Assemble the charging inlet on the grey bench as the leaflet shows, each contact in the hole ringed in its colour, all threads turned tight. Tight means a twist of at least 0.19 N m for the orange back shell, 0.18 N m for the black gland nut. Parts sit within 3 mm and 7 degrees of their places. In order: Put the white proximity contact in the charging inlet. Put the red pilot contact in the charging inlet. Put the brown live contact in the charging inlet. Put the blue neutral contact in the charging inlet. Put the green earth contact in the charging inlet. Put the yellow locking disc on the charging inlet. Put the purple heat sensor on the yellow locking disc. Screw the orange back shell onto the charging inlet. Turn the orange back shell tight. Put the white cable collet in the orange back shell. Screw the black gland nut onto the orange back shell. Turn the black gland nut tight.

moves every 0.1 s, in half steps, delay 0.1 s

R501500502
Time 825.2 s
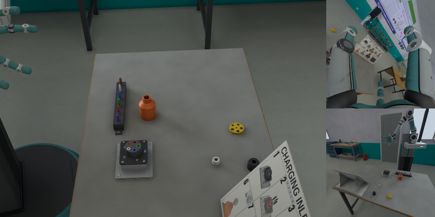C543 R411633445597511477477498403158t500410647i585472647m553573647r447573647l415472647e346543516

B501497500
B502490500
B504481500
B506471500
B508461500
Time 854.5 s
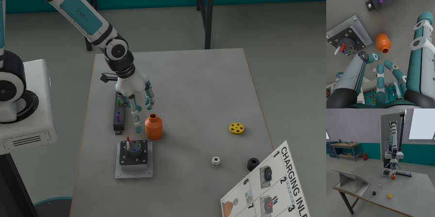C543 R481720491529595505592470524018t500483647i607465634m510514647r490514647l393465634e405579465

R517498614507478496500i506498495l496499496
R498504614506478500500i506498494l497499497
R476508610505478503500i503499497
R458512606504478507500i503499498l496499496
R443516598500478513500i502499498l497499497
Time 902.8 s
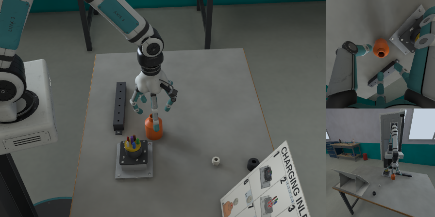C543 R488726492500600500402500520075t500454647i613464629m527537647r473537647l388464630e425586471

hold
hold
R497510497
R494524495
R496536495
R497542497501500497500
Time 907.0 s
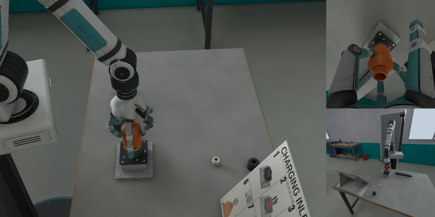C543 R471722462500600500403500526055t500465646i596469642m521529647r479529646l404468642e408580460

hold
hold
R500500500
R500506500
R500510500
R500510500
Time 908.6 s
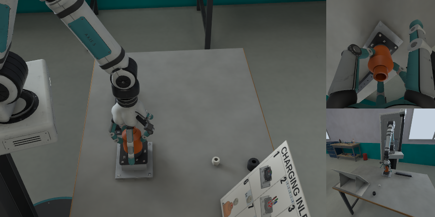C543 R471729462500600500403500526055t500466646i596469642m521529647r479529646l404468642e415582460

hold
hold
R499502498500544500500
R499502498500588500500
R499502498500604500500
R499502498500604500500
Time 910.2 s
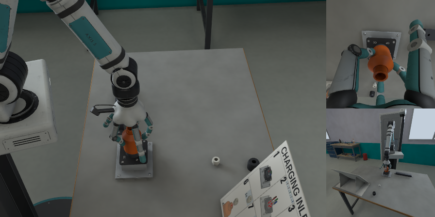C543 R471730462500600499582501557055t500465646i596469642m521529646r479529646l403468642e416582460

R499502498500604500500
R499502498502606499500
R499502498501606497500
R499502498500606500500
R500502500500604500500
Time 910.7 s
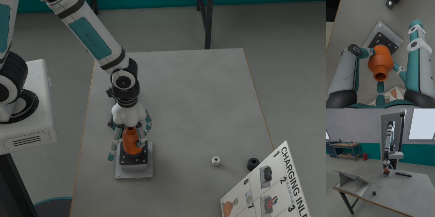C543 R471730462500600500593500464055t500465646i596469642m521529646r479529646l403468642e416582460

R499502498500604500500
R499502498500606500500
R499502498500606500500
R499502498500606500500
R499502498500606500500
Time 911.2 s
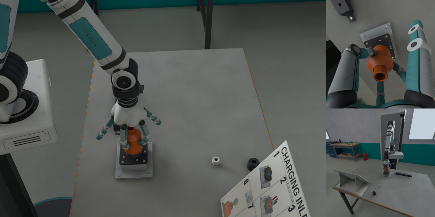C543 R471730462500600500522500402055t500465646i596469642m521529646r479529646l403468642e416582460

R499502498500604500500
R499502498500604500500
R499502498500606500500t500512496m493491497r507491497
R499502498500606500500t500505499m497496499r503496499l499500499
R499502498500604500500t500499500m500499500r500499500l499500500
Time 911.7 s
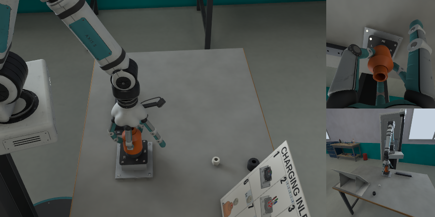C543 R471730462500600501431501427055t500465646i596469642m521529646r479529646l403468642e416582460

R499504498500578500500m500501500r499500500
R500504500498538501500t500499500m500501500r499500500l499499499
R500502500498484501500m500501500r499501500
R499498498500432500500t500498500i501500499m501501500r499501500l499500500
R497498499502406499500t500496500m502503500r498503500
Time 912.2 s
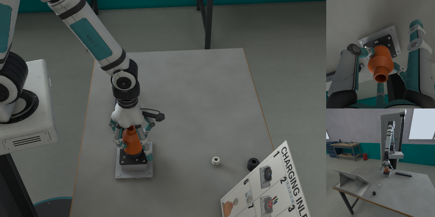C543 R472730462500600500406500467059t500463647i596469642m522531647r477530647l403468642e417582460

R497498499502400499500l499500500
R499500498500398500500i505498497m501502500r499502500l496498497
R499500498499398498500t500499500i510496493l494498496
R499498498500398500500t500499500i510496492m501500500l493498495
R497498499500398500500i509497492l494498495
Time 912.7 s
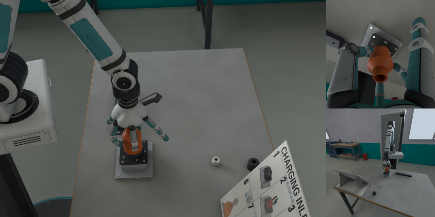C543 R472731462500600500470500405066t500459647i602467638m524533647r475533647l399467639e417582460

R500500500500398500500
R500500500500400500500i505499495l496499497
R499498498500400500500i503499497l495499496
R497498499500398500500
R497500499500398500500l496499497
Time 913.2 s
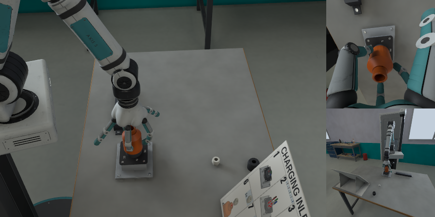C543 R472730462500600500560500420067t500459647i611464630m524533647r475533647l394466636e417582460

R499500498500398500500l496499497
R499498498500400500500i501500500l496499496
R499498498500400500500l496498496
R497500499500398500500
R497500499500398500500
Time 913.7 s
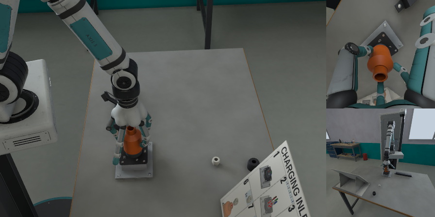C543 R472730462500600500600500494067t500459647i613463629m524533647r475533647l391465633e417582460

R499498498500400500500l497499497
R500498500500400500500
R500498500500398500500
R499500498500398500500m499500500
R499500498500398500500t500504500m497497500r503497500
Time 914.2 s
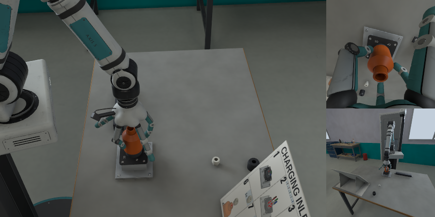C543 R472730462500600500554500584067t500459647i613463629m524533647r475533647l389464631e417582460

R497498499500400500500t500505500m497496500r503496500
R497498499500426500500t500505500m497495500r503496500
R497500499500468500500t500505500m497495500r503496500
R499500498t500501500m500499500r503496500
Rt500503499m498497499r502498499
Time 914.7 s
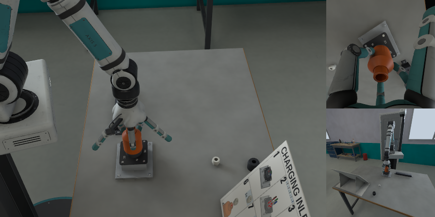C543 R471730462500600500486500599058t500463647i613463629m521530647r478530647l389464631e417582460

Rt500508497i497501502m495493497r504495498l501500500
Rt500513495i494502505m492489495r507491496l504501503
Rt500514495i494502505m492489495r507491496l506502505
R499498498500526500500i494502505r507491496l505502504
R499498498500566500500i494502505l503501502
R500498500500594500500i494502505l501501501
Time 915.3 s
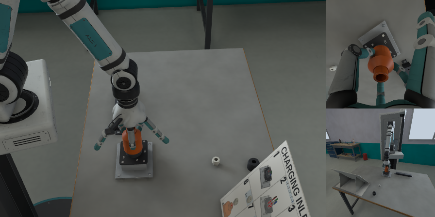C543 R471730462500600500494500600055t500465646i606466635m521529647r479529646l398467638e417582460

R500498500500602500500i494502504
R499498498500602500500i494502504l499500499
R499498498500600500500i494502504
R500498500500600500500i494502504
R500498500500602500500l503501502
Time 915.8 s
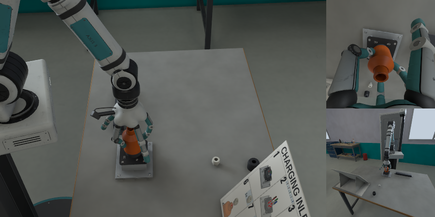C543 R471731462500600500575500566055t500465646i598468641m521529647r480529646l401468640e417582460

R500498500500602500500i498500501l504501503
R500498500500602500500
R500498500500602500500l501500500
R500498500499602498500l497499498
R500498500499600498500
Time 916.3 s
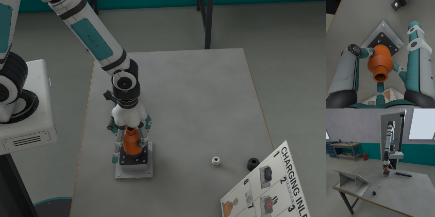C543 R471731462499600500597501476055t500465647i594469643m521529646r479528646l404469643e417582460

R500498500502600499500i499501500m493490496
R499498498502602499500
R499498498500602500500
R500498500500602500500i497501501
R500500500500602500500
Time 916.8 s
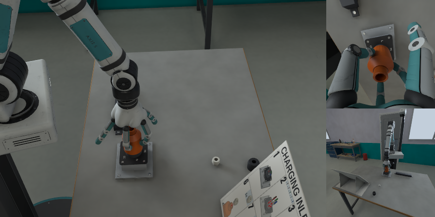C543 R471731462500600500537500407055t500465646i593470644m521529646r479528646l401468640e417582460

R499498498500600500500
R500498500500600500500
R500500500500602500500
R499498498500602500500t500512495i499500501
R499498498500602500500t500506498m497495498r503496498
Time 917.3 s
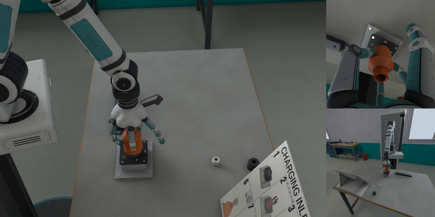C543 R471731462500600501445500416055t500465646i590471644m521529646r479529646l401468640e417582460

R499500498500600500500t500500499i500500499m499500500r499500500
R499500498500574500500t500499500i500500499m500501500
R499498498500534500500r499500500
R499498498500482500500t500499500i501500500m501501500r500501500
R500500500500432500500t500499500m501501500r499501500
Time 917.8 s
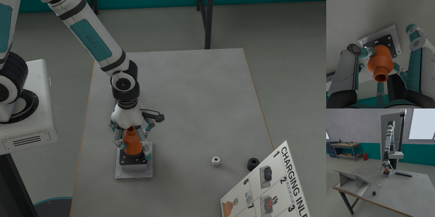C543 R471731462500600501404500473059t500463647i589471644m522531647r478530647l401468640e417582460

R500500500500406500500t500496500m503503500r498504500
R499498498499398498500
R497498499499398498500i503499499m501502500r499502500l498499499
R497498499500398500500i511496494l494498495
R499500498500398500500i515495490
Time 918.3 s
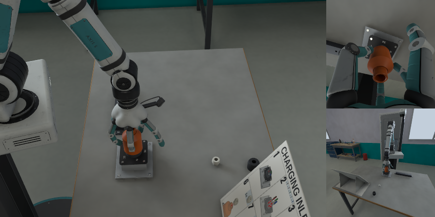C543 R472731462500600500445500417066t500459647i590471644m524533647r476533647l401468640e417582460

R499500498500398500500i514495490m501500500l492498494
R497500499500400500500i511496491l491497493
R497498499500400500500t500499500l493498494
R499498498500398500500i505499496
R499498498500398500500l497499497
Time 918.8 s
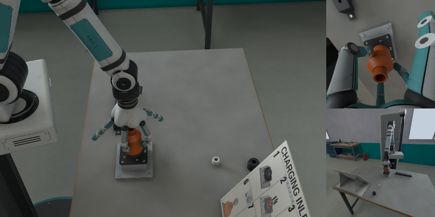C543 R471731462500600500545500411067t500459647i609464632m525534647r476534647l390464632e417582460

R499500498500398500500
R499500498500398500500i502499499
R500498500500400500500
R498498501500400500500
R497498499500398500500
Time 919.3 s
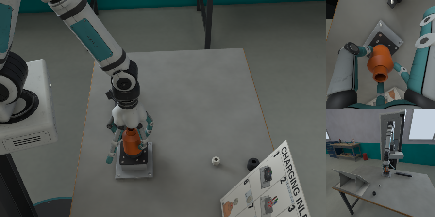C543 R472731462500600500599500486067t500458647i613463629m525534647r476534647l389464631e417582460

R499500498500398500500
R499500498500398500500
R499498498500398500500
R497498499500400500500
R497498499500400500500m499499500
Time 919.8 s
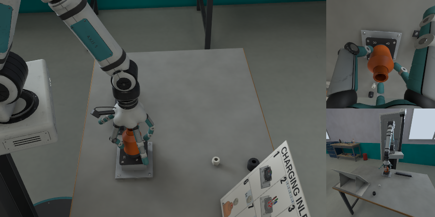C543 R472731462500600500575500566067t500458647i613463629m525534647r476534647l389464631e417582460

R499500498500398500500t500504500m497496500r502497500
R500500500500398500500t500505500r503496500
R500498500499426498500t500505500m497496500r503496500
R497498499499468498500t500505500m497495500r503496500
Rt500501500m500499500r503496500
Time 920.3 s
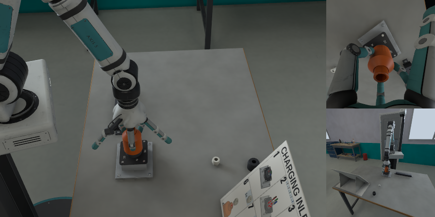C543 R472731462500600500488500599059t500462647i613463629m522531647r478530647l389464631e417582460

Rt500501500m499498500r501499500
Rt500506498i498501502m497495498r503496498l499500499
Rt500512496i495502504m494491496r506493496l502501502
Rt500515494i494502505m492488495r508490495l506502505
R499498498500526500500i494502505l507502506
R499498498500568500500t500513495i494502505l507502505
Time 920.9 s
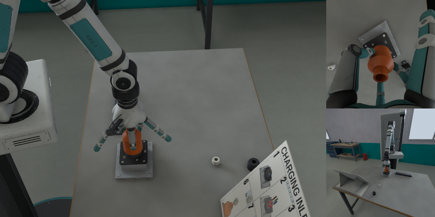C543 R471731462501600500485500599055t500465646i609465633m521529647r479528646l391465633e417582460

R499498498500594500500i494502505r506490496l506502505
R499498498500600500500i494502504l505501503
R499498498500602500500i494502504l505502503
R497498499500602500500i494502504
R498498501502602499500i493502504l505502503
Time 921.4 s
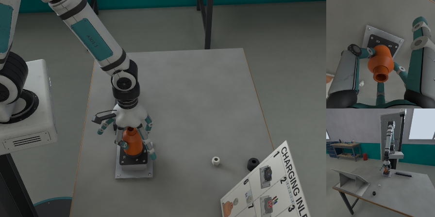C543 R472731462500600499553500585055t500465646i601467639m521529647r480528646l400467640e417582461

R500498500502602499500i494502504l505501503
R499498498500602500500
R500498500500600500500i497501502m493490496r507491496l503501502
R500498500500600500500i499500500
R499498498500602500500
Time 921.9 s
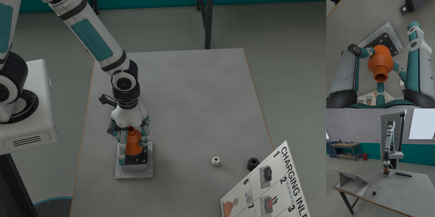C543 R471731462500600500600500496055t500465646i593470644m520529647r479528646l407470644e418582460

R500498500500602500500l500500499
R500498500500602500500i498501501
R500498500500602500500
R500498500499602498500i497501501l503501501
R500498500499602498500
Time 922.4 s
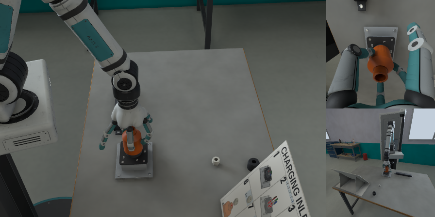C543 R471731462499600500554500416055t500465646i591470645m520529647r479528646l408470644e418582460

R500498500502602499500
R500498500502602499500
R500498500500600500500
R502498499500600500500
R502498499500602500500m494489496
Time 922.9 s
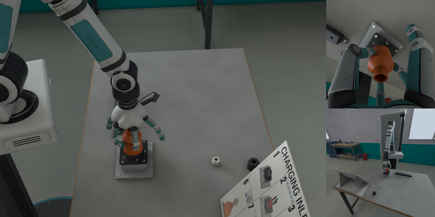C543 R471732462500600500463500407055t500465646i589471645m520529647r479528646l411471645e418582460

R501498497500602500500t500506498m497495498r503496498
R499500498500600500500t500499500m499500500r500499500
R499498498499576498500m500501500r499500500
R499498498499534498500t500499500r500501500
R500500500500482500500m501501500r500501500
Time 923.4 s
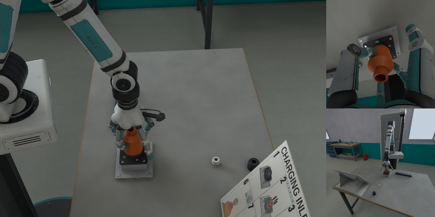C543 R471732462500600500405500470058t500463647i589471645m521530647r478530647l411471645e418582460

R500500500500432500500t500499500r499501500
R499498498500404500500t500496500m503503500r498503500
R499498498500398500500r498503500
R499500498500398500500i506498497l494498497
R497500499500398500500i513496493l486495492
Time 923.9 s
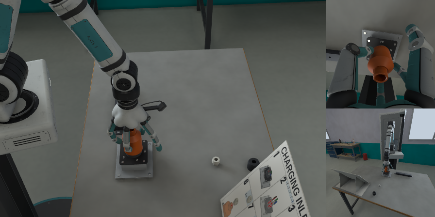C543 R471731462500600500430500429063t500461647i589471645m523533647r477532647l411471645e418582460

R497498499500398500500i513496492l484495491
R499498498500398500500i513496491l485495490
R499500498500398500500i511496492l489497492
R499500498500398500500l493498494
R497498499500398500500i506498495
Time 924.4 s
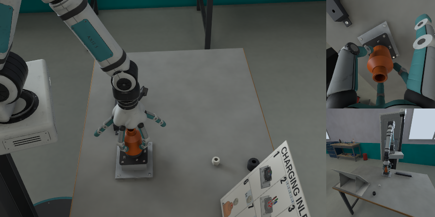C543 R472732462500600500519500402067t500459647i604466636m524534647r476534647l393465634e418582460

R497498499500398500500l498499498
R500498500500398500500
R500500500500400500500
R499500498501400502500i501500499
R499498498501398502500
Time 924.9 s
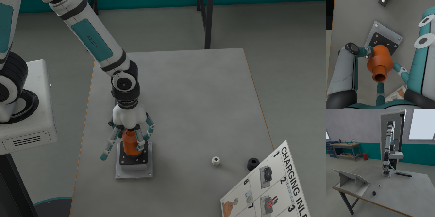C543 R472732462500600500595500468067t500459647i612463630m524534647r476534647l388463630e418582460

R499498498500398500500
R497500499500398500500
R497500499500398500500
R499498498500398500500
R497498499500398500500
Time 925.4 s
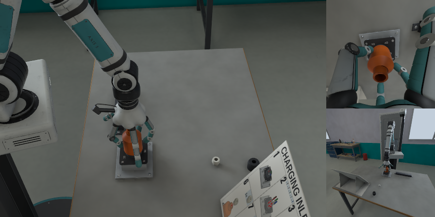C543 R472732462500600500580501560067t500459647i613463629m524534647r476534647l388463630e418582461

R497498499500398500500m499498499r500499500
R500498500500398500500t500504500m497495499r502497500
R500498500500400500500t500505500r503496500
R499500498500426500500t500505500m497496500r503496500
R497500499502468499500t500505500m498496500r503496500
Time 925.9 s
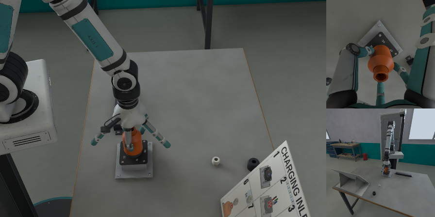C543 R472731462500600499507501600062t500461647i613463629m522531646r476532647l388463630e418582461

Rt500499500m501500500r503496500
R499498498t500501500m500499500r501499500
Rt500507497i498500502m497495498r503496498l501500501
Rt500513496i494502505m494491497r506493497l504501503
Rt500515494m492489495r507490495l507502506
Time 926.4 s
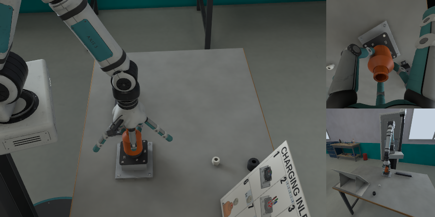C543 R471732462500600500483500599056t500464647i612463630m521530647r479529647l388463630e418582460

R499498498500526500500t500514495i494502505l506502505
R499500498500568500500i494502505m493489496l506502505
R499498498500596500500i494502505r507490496l506502505
R497498499500604500500i494502504l506502504
R497500499500604500500i494502504r506490496l506502504
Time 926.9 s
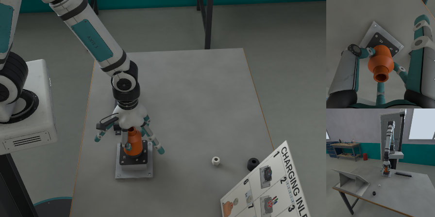C543 R472732462500600500535500593055t500465646i602467638m521529646r480528646l397466638e418582460

R498498501500604500500i493502504m492490496l503501502
R500498500500604500500i493502504l505502503
R500500500500604500500
R499498498500604500500i495502503m493490496
R499498498500604500500i496502502l503501501
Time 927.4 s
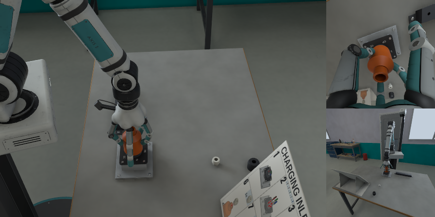C543 R471732462500600500597500523055t500465646i593469643m520529646r479528646l405469643e418582460

R500500500500604500500
R500498500500604500500i498501501l503501501
R500498500500604500500l504501502
R500500500500604500500
R500498500500604500500
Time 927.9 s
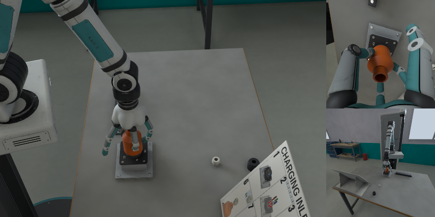C543 R471732462499600500573501432055t500465646i590471645m520529646r479528646l409471644e419583460

R500498500500604500500
R500500500500604500500
R500500500499604498500
R500498500499602498500
R500498500500602500500
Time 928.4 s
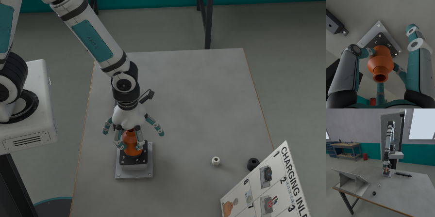C543 R471732462500600500484500401055t500465646i590471645m520529646r479528646l411471645e419583460

R501500497500590500500
R501498497500570500500
R502498499502558499500
R501498497500556500500
R501498497500546500500m489491496r504487496
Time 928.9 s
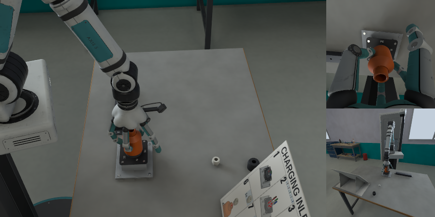C543 R471732462500600501424500435055t500465646i590471645m523528646r482530646l411471645e419583460

R499500498500530500500
R499498498500522500500m487495496r501484495
R498498501500520500500
R498500501500520500500m485497496r500482495
R498498501500520500500
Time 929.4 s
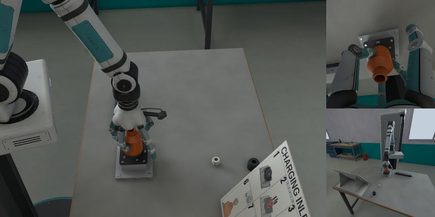C543 R472732462500600500410500456055t500465646i590471645m524526646r483532647l411471645e419583460

R498498501500516500500r499482495
hold
Rt501513495m486497496r498481495
hold
R498498501500500500500t501513495r497480495
hold
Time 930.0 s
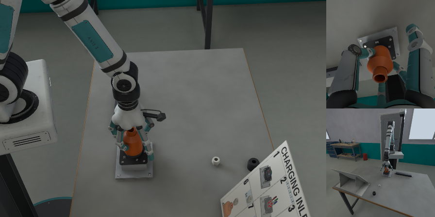C543 R472732462500600500407500463055t500465646i590471645m522527646r483532647l411471645e418583460

hold
hold
hold
R498500501500504500500t500507498m494497498r502492498
R498500501500506500500t500501500m500499500r500499500
Rt500499500m501500500r500501500
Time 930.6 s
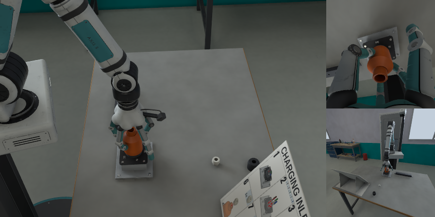C543 R471732462500600500407500462055t500465646i590471645m519529646r478529647l411471645e419583460

hold
Rt500499500m500501500r499500500
Rr499501500
Rt500496500m502504500r497504500
Rt500495500i511496494m503504500l488496494
Ri513495492r499502500l487496492
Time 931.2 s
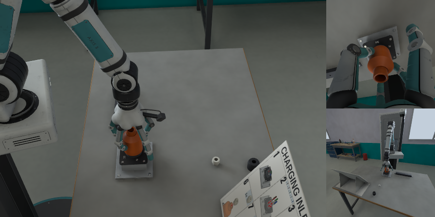C543 R471732462500600500407500464060t500463647i590471645m522531647r477531647l411471645e419583460

R500496500i513495492m501501500l487496492
R499486498i512496491l493498495
R499470498i511497491l493498494
R497446499l491497492
R502428499501496497500t500502500i505498496m499498500r502498500l492497492
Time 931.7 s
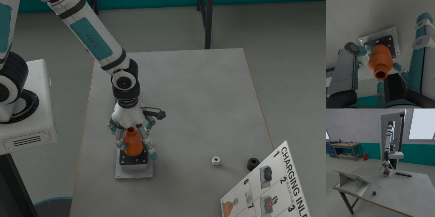C543 R472729462500600500407500464068t500458647i608465634m524534647r475534647l396466637e415582460

R516428497499488492500t500506500m497495500r504495500
R534442495498476488500t500509500m495492500r506492500
R559464494496460482500t500510500m494491500
R583482490495446477500t500506500m497495500r504495500
R595500489491438478500t500505500m497495500r503496500
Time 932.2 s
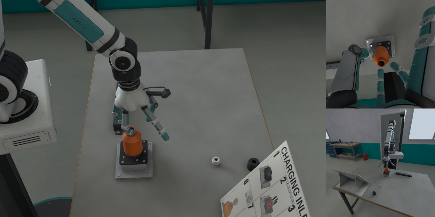C543 R479713462509600500415508448051t500467647i613463629m520527647r480527647l392465633e402579460

R598516490488434483500t500504498i499501501m497497498r503495498l496499496
R600534491486434490500t500502500i500501500m499499500r501498500l495499496
R600548491486434496500m499499500r500499500
R599556489486434502500i501500499l497499498
R601558489487434506500l497499497
